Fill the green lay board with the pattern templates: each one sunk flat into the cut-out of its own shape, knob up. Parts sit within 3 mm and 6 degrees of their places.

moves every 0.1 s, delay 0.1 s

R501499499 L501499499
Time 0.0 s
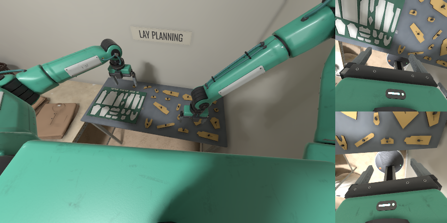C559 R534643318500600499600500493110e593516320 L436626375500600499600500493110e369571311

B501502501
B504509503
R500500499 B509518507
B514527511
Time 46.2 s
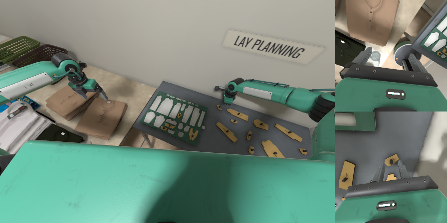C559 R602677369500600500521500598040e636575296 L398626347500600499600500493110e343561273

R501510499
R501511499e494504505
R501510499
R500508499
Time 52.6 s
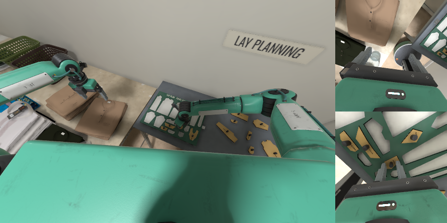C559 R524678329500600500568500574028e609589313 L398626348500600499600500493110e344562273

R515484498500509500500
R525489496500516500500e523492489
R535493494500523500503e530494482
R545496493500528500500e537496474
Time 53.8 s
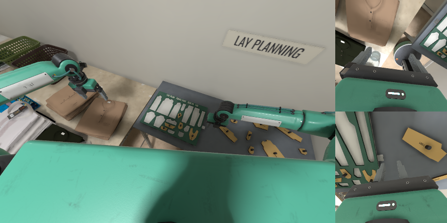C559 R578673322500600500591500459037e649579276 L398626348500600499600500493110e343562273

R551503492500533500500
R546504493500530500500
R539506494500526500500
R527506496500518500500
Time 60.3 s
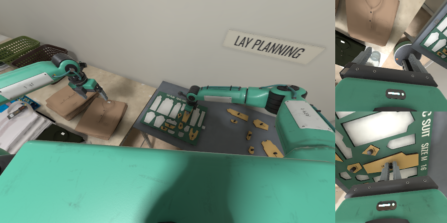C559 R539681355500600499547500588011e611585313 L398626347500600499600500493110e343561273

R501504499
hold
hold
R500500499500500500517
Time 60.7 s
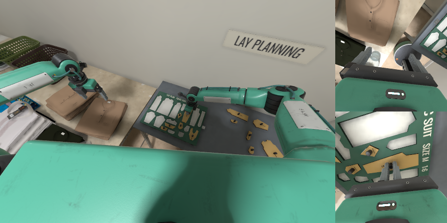C559 R539682355500600499547501588011e611586313 L398626347500600499600500493110e343561273

hold
hold
R501499499
hold
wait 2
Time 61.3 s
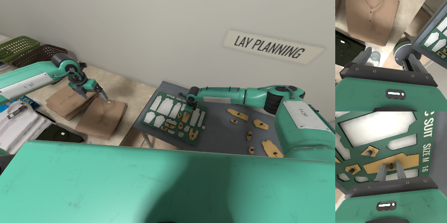C559 R539682355500600499547501588028e610586313 L398626347500600499600500493110e343561273

R501490499
R502482499
R508481498500503500500
R516484495500507500500
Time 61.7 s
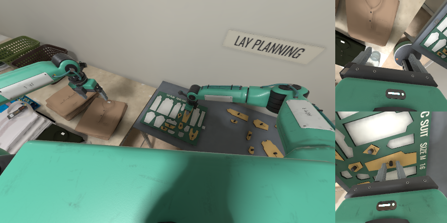C559 R540677355500600499549500587028e613583313 L398626347500600499600500493110e344561273

R526488493500512500500
R537493492500516500503
R547496490500520500500e532492478
R553497489500523500500
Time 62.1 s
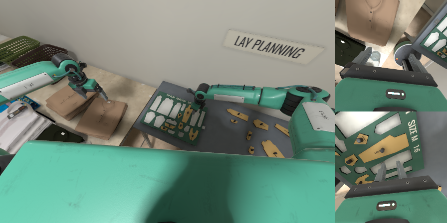C559 R555673352500600500567500574031e625580305 L398626347500600499600500493110e343561273

R555497488500524500500
R555498488500524500503
R555498488500524500500
R555500488500525500500e527491468
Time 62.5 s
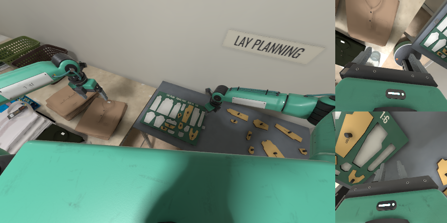C559 R578672347500600500589500545034e640577291 L398626348500600499600500493110e343561273

R555501488500525500500e524491469
R555501489500524500503e522492468
R554502488500524500500e519494469
R553502489500524500500e516493472
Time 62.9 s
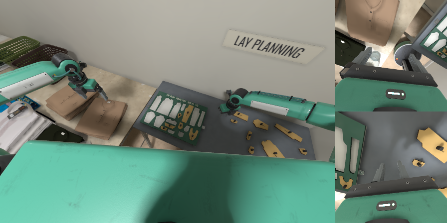C559 R602673343500600500600500509037e650573276 L398626348500600499600500493110e343561273

R548505489500521500500e512495477
R541506491500518500503
R529506494500513500500
R518506496500508500500
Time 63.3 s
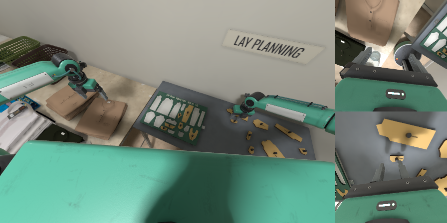C559 R619675339499600500598501481040e654572268 L398626348500600499600500493110e343562273

R508504497
R502501498500501499500
hold
hold
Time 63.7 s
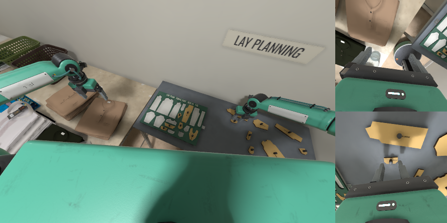C559 R622677339500600500598500478040e654572267 L398626348500600499600500493110e343562273

hold
hold
R500505499
R500510499
R500512499
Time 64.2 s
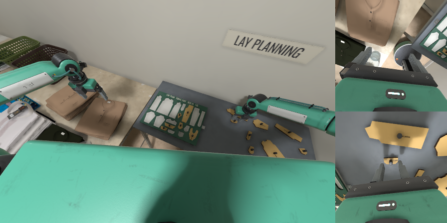C559 R622679338500600500598500478040e654573268 L398626348500600499600500493110e343561273

R500510500
R500508499
R500505499
hold
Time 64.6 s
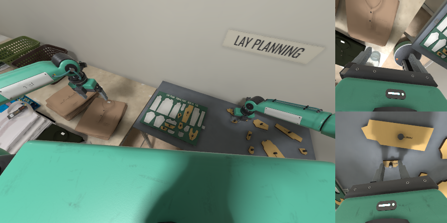C559 R622683339500600500598500478040e653575269 L398626348500600499600500493110e343561273

hold
R500499499501500500460
hold
hold
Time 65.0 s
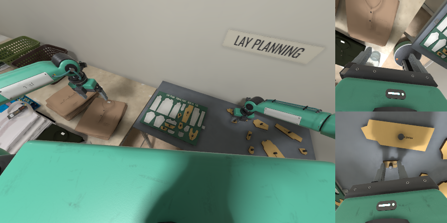C559 R622683339500600500598500478012e653575269 L398626348500600499600500493110e343562273

hold
hold
hold
R500489499
R499478499
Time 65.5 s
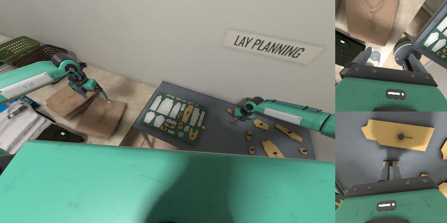C559 R622682338500600500598500478011e653574268 L398626348500600499600500493110e343562273

R493475498
R485478496
R475483495e499494505
R465488493
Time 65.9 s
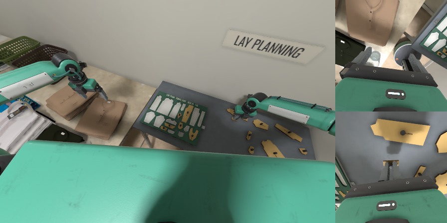C559 R614672337500600501598500478011e654571267 L398626348500600499600500493110e343562273

R455492492500501500500
R449495491
R447497490500501501500
R447497490500501501500e486510524
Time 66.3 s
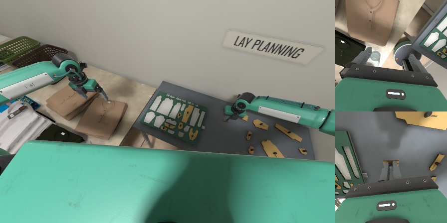C559 R595670334500600501597500477011e651574273 L398626348500600499600500493110e343562273

R447498489e484509527
R447498490500501500500
R447498490
R448499490
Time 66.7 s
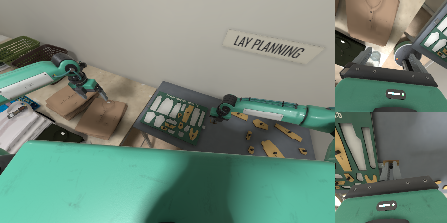C559 R572669330500600501597500475011e644579284 L398626348500600499600500493110e343562273

R448500489500501501500e474514529
R448500489
R447499490
R447500490500501500500
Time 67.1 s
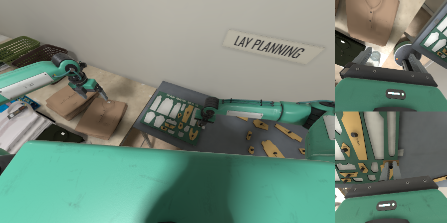C559 R546670326500600501597500474011e632586297 L398626348500600499600500493110e343562273

R448501490e461517528
R448502490e459517526
R448502490501501501500e457517523
R449503490
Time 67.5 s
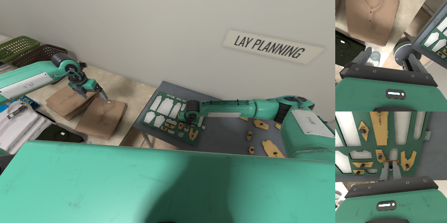C559 R526670322500600501596500473011e614593308 L398626348500600499600500493110e344561273

R454505491500501500500
R462508492500501500500
R473511494
R484513496
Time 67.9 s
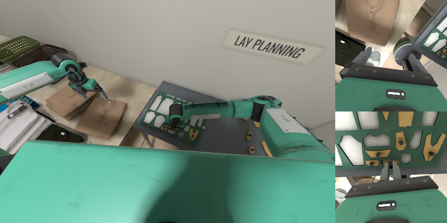C559 R509674319500600501596500472011e599600312 L398626348500600499600500493110e344561273

R493512497
R499510498e495502500
R501505499
hold
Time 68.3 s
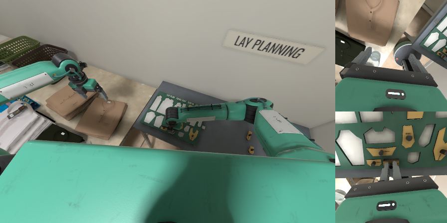C559 R506679319500600501596500472011e596602312 L398626348500600499600500493110e344562273

hold
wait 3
R502499499
hold
hold
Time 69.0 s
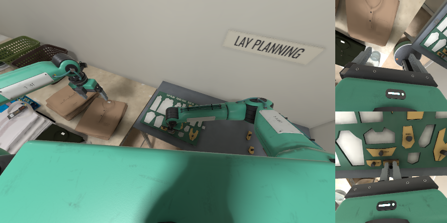C559 R507679319500600501596500472011e597602312 L398626348500600499600500493110e344562273

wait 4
R501501499
R501503499
R501505499
R500505499
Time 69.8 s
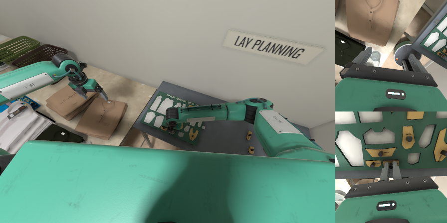C559 R507681319500600501596500472011e596603312 L398626348500600499600500493110e344562273

R500504499
R501503499
R501502499
hold
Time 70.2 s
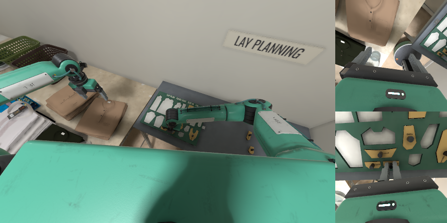C559 R507682319500600501596500472011e596604312 L398626348500600499600500493110e344562273

hold
R501500499500500500517
hold
hold
hold
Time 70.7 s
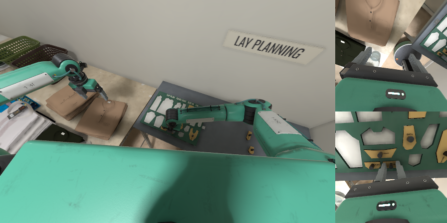C559 R507682319500600501596500472028e596604311 L398626348500600499600500493110e344562273

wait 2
R501491499
R502483498
R507481496500499500500
R514484493500498500500
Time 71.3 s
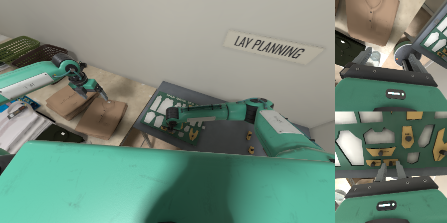C559 R508677318500600501596500472028e598602312 L398626348500600499600500493110e344562273

R524489489500496500500
R534493485500494500503e531487492
R542495481500492500500
R547496479500491500500
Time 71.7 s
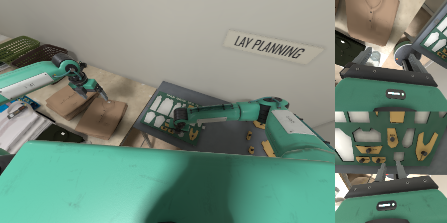C559 R521673313500600501598500481031e611597308 L398626348500600499600500493110e344562273

R550498477500490500500
R549498478500490500500e543481475
R549498478499490499500
R550498478499491499503
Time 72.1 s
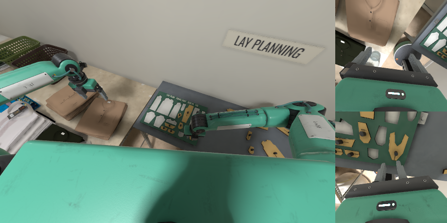C559 R542672303500600501600500496031e630589296 L398626348500600499600500493110e343562273

R550500477500491500500
R550500477500491500503e538477460
R550501477500490500500e534475459
R550501478500490500500
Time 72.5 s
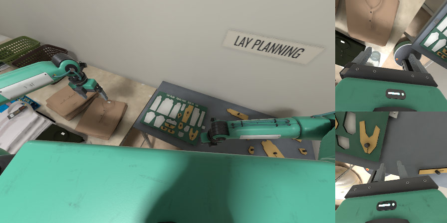C559 R566672293499600501599501512035e647580278 L398626348500600499600500493110e343561273

R550501478499491499500
R550502477499491499503
R550503478500491499500
R549504478500491499500
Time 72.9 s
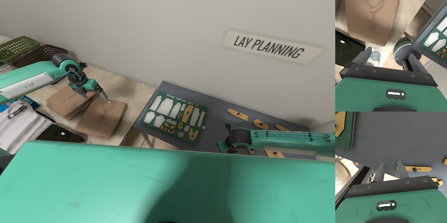C559 R585673285500600500597500524038e658569256 L398626348500600499600500493110e343562273

R544504480500491500500
R536505483500493500500
R526506488500495499500
R516506492500497499503
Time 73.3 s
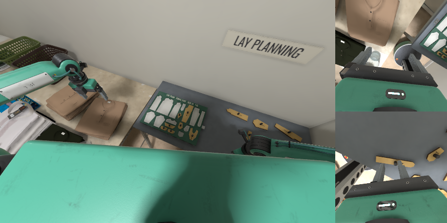C559 R601676277500600500594500535040e662562239 L398626348500600499600500493110e343562274

R508504496
hold
R500499499500500500500
hold
hold
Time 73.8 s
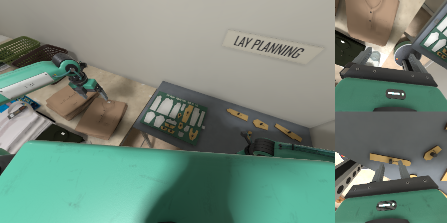C559 R603676277500600500594500535041e662562238 L398626348500600499600500493110e343562274

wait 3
R499500500
hold
R499500499
hold
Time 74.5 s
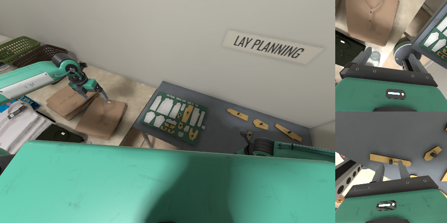C559 R602677277500600500594500535041e662562238 L398626348500600499600500493110e343562274

hold
R499505499
R499511499
R500512499
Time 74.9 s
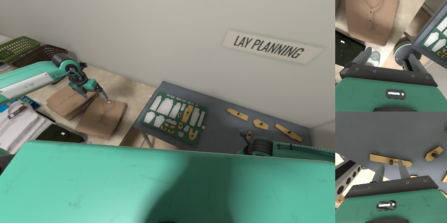C559 R602679277500600500594500535041e662563240 L398626348500600499600500493110e343562274

R500511499
R500508499e499502510
R500505499
R500502500
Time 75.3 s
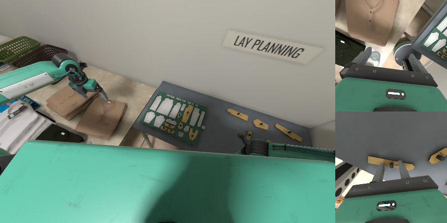C559 R602683277500600500594500535041e661565244 L398626348500600499600500493110e343562274

hold
hold
R500499499500500500460
hold
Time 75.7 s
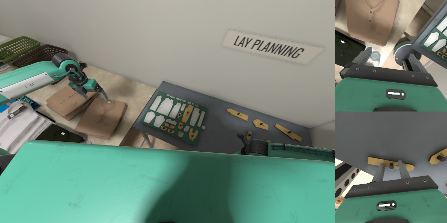C559 R602683277500600500594500535028e661565244 L398626348500600499600500493110e343562274

hold
hold
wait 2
R500489499
R500479499
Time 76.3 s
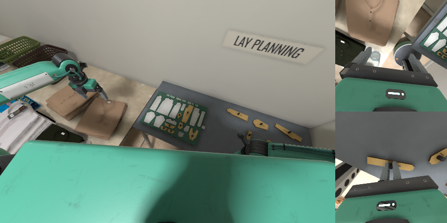C559 R602683277500600500594500535010e661564243 L398626348500600499600500493110e343562274

R497477503500504500500
R493479509500509500500
R489484519500515500500
R485489526500521500500
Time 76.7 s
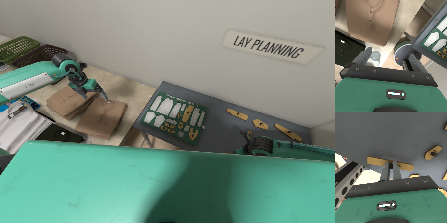C559 R599673282500600500597500522011e662562242 L398626348500600499600500493110e343562274

R481493532500527500500
R479495536501531500500
R477497538501532500500e490512541
R477498537501532501500e486512542
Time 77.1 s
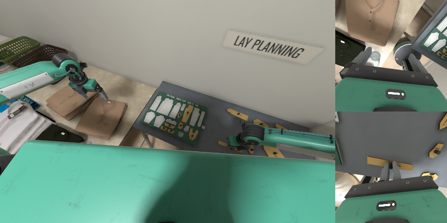C559 R590671296501600500598499479011e658567257 L398626348500600499600500493110e343562273

R477498538500532501500
R477498537500532501500
R477498537500533500500
R478499537501533500500
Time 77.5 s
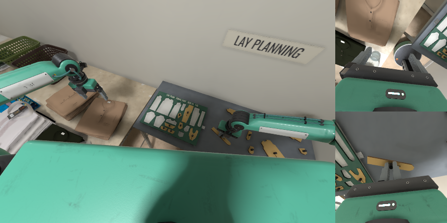C559 R582670311500600500580500440011e652573272 L398626348500600499600500493110e343562273

R478500538501533500500e480511534
R478501537500532500500
R477501538500532500500
R478502536500532500500
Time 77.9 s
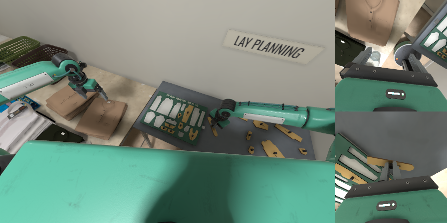C559 R572671328501600499542499409011e643578286 L398626348500600499600500493110e343562273

R481504533501529500500
R483508528501524500500e479512521
R488512519501517500500e482511516
R493513512501511500500e487509510
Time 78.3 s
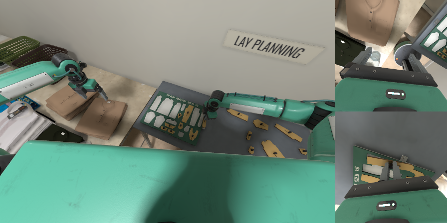C559 R564674342501600499503499400011e634584295 L398626348500600499600500493110e343561273

R497512505
R500509500500502501500
R501505498
hold
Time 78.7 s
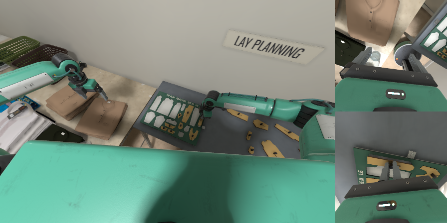C559 R563679344500600499495499400011e632586296 L398626348500600499600500493110e343561273

hold
hold
hold
R501499499
hold
R501499499
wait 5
R501501499
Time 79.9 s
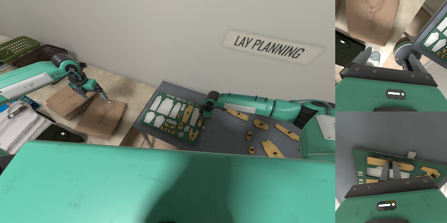C559 R563679344500600499495499400011e632586296 L398626348500600499600500493110e343562273

R501503500500499500500
R500504500
R500504500
R501504499
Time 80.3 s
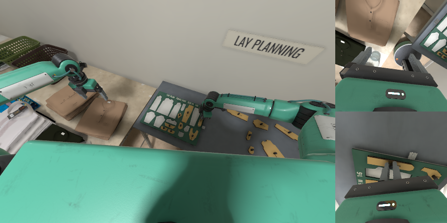C559 R563681344500600499496499400011e631587296 L398626348500600499600500493110e343562273

R501504499
hold
hold
hold
R500500499500500500517
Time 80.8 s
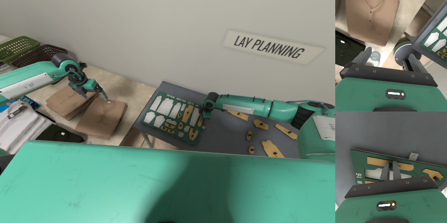C559 R563682344500600499496499400011e631588296 L398626348500600499600500493110e343562273

hold
hold
R501499498
hold
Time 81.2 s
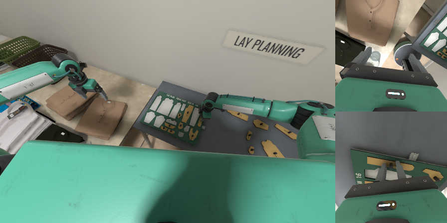C559 R563682344500600499496499400028e631588296 L398626348500600499600500493110e343562273

R501499499
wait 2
R500491499
R502482499
R508481500500496500500
